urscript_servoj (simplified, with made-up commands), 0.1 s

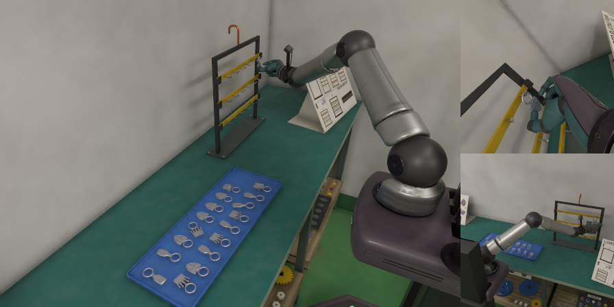R joints 49 61 4 60 -20 -25 97, 680 -562 1065, 99 -2 -17, -2 -100 2, 22, tips 17 21 107, 17 73 108, 6 43 74, -10 40 65, -21 39 60. Torso joints 675. Base. Camera 148 719 1496, 40 -74 -54, -89 -46 -1
servoj([0.8543, 1.0605, 0.0667, 1.0442, -0.3483, -0.4294, 1.6930])
rq_move(196)
set_thumb([0.017, 0.021, 0.107])
set_index([0.017, 0.073, 0.108])
set_middle([0.006, 0.043, 0.074])
set_ring([-0.010, 0.040, 0.065])
set_little([-0.021, 0.039, 0.060])
set_torso([0.675])
set_base([0.000, 0.000, 0.0000])

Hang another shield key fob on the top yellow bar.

servoj([0.9144, 1.0246, 0.0958, 1.1435, -0.5508, -0.5449, 1.7144])
rq_move(194)
set_thumb([0.017, 0.020, 0.107])
set_index([0.017, 0.074, 0.108])
set_ring([-0.010, 0.040, 0.066])
